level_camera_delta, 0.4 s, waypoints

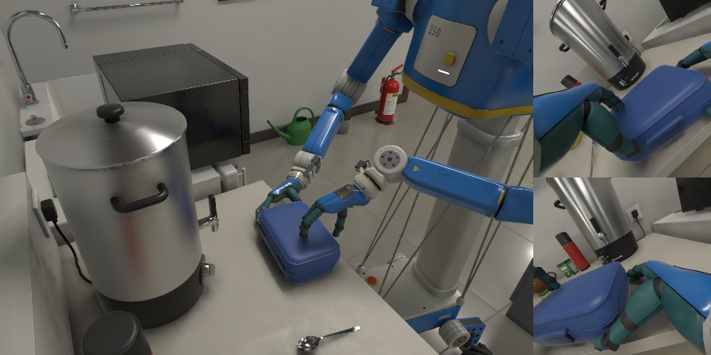R 49 647 748, 15 36 -92, -99 0 -16, 96, tips 15 -18 119, 21 113 120, 4 113 121. L 125 586 636, -25 96 -11, 89 27 36, 75, tips 15 -2 125, 21 -92 126, 4 -92 125. Base. Camera 668, 0 56 83, 100 0 0

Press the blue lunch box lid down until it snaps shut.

R500500500t500501501i500498501m500499501 L535505531506500487499t500498500i500500500m500500500 B500500500
